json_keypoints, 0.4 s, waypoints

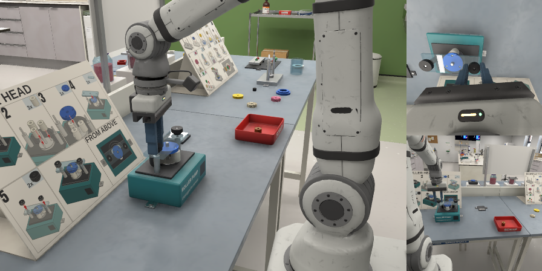R 435 -59 131, -1 0 -100, -8 100 0, 27. Camera 103 647 484, 28 -88 -39, -95 -30 -1
{"arm": {"points": [435.3, -58.8, 250.7, 436.6, -82.1, 130.7, 432.8, -35.4, 130.7]}}

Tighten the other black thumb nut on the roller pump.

{"arm": {"points": [435.2, -58.6, 250.8, 437.1, -89.4, 130.8, 432.1, -27.8, 130.8]}}
